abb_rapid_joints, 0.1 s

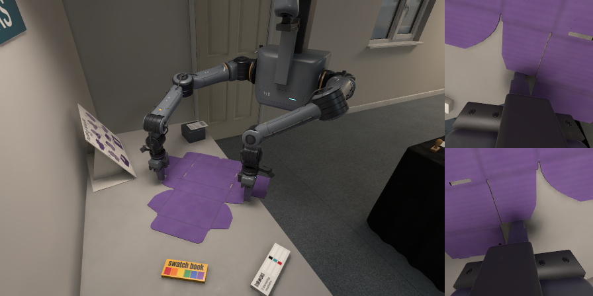R joints 84 34 -104 54 -73 5 8, 605 -356 14, 0 -1 -100, 97 24 0, 0. L joints 99 7 -126 90 -58 -1 97, 507 54 17, 17 6 -98, -96 -23 -18, 0. Torso joints 358. Base. Camera 1201 343 760, -72 -43 -55, -53 85 2
T_ROB_R: MoveAbsJ [83.6,33.9,-103.6,54.1,-73.0,4.8,8.0], vmax, fine, tool0;
T_ROB_R: g_MoveTo 0.0;
T_ROB_L: MoveAbsJ [98.7,6.6,-125.8,90.0,-57.6,-1.5,96.8], vmax, fine, tool0;
T_ROB_L: g_MoveTo 0.0;
Set_torso [358.3];
Set_base [0.0,0.0,0.0];

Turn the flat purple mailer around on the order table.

T_ROB_R: MoveAbsJ [84.0,36.9,-103.4,60.1,-72.5,4.3,17.8], vmax, fine, tool0;
T_ROB_L: MoveAbsJ [97.0,8.1,-124.6,83.9,-56.2,-1.9,82.9], vmax, fine, tool0;
T_ROB_L: g_MoveTo 1.2;
Set_torso [357.1];
Set_base [-0.1,-0.1,0.0];
